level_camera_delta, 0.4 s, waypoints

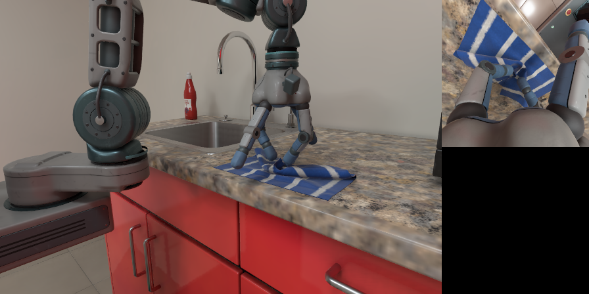R 110 144 534, 0 100 0, -68 0 74, 18, tips 0 -19 157, 118 0 144, 0 18 157, -117 0 143. Camera 1096, -1 23 97, 100 3 0

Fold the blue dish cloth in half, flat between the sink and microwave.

R511521510500500500507t500497501i506500495m500504501r493500495
